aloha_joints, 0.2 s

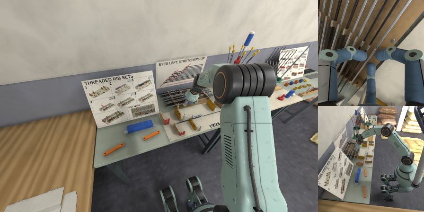R joints 22 30 84 19 38 145, 593 -209 18, 30 0 -95, -95 -1 -30, 19, tips 0 -17 132, 16 9 133, -15 9 133. Torso joints 66. Base. Head -18 45. Camera 86 185 586, 67 -22 -71, -31 -95 0
[0.391, 0.518, 1.473, 0.323, 0.669, 2.535, 0.14, 0.000, -0.017, 0.132, 0.016, 0.009, 0.133, -0.015, 0.009, 0.133, 0.066, 0.000, 0.000, 0.000, -0.314, 0.785]

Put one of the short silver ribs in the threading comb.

[0.390, 0.521, 1.472, 0.322, 0.668, 2.536, 0.13, 0.000, -0.015, 0.133, 0.014, 0.008, 0.133, -0.013, 0.007, 0.133, 0.066, 0.000, 0.000, 0.000, -0.313, 0.785]
